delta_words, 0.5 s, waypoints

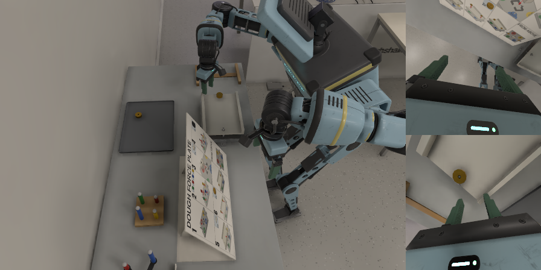R 16 900 1013, 1 100 0, -52 1 -86, 46. L 176 719 498, 0 100 0, -25 0 97, 110. Base. Camera 1006, -1 77 63, 100 1 0

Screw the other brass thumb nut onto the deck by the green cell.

R left 79 away 15 tipnear 1 ccw 34 tipleft 1 L right 0 B500500500
